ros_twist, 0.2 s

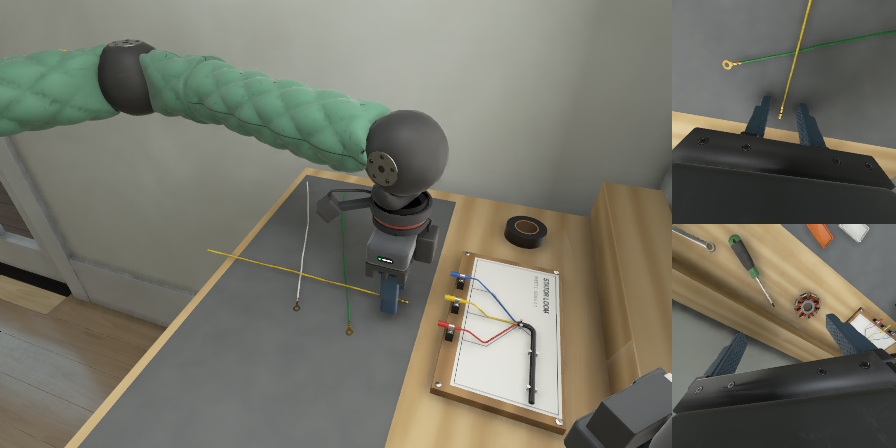R 725 -500 258, 0 0 -100, 0 100 0, 110. L 862 -116 13, 0 0 -100, 71 70 1, 36. Camera 638 -458 438, 31 73 -61, 91 -40 -3

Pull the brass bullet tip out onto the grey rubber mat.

right_twist: {linear: {x: 0.000, y: 0.000, z: 0.000}, angular: {x: 0.00, y: 0.00, z: 0.00}}
right_gripper: {position: 0.110}
left_twist: {linear: {x: -0.001, y: -0.001, z: 0.026}, angular: {x: 0.00, y: 0.00, z: 0.00}}
left_gripper: {position: 0.036}
